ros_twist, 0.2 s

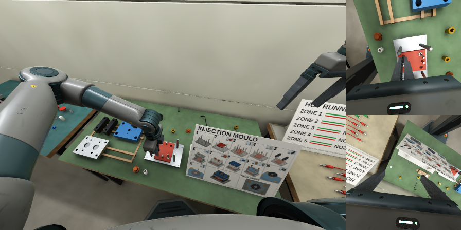R 392 -490 1263, 0 0 -100, 0 100 0, 128. L 414 50 947, 0 0 -100, 94 -33 0, 7. Base. Camera 133 -10 1542, 67 -6 -74, -10 -100 0

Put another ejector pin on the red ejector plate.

right_twist: {linear: {x: 0.000, y: 0.000, z: 0.000}, angular: {x: 0.00, y: 0.00, z: 0.00}}
right_gripper: {position: 0.128}
left_twist: {linear: {x: 0.001, y: 0.000, z: -0.019}, angular: {x: 0.00, y: 0.00, z: 0.00}}
left_gripper: {position: 0.000}
cmd_vel: {linear: {x: 0.000, y: 0.000}, angular: {z: 0.00}}
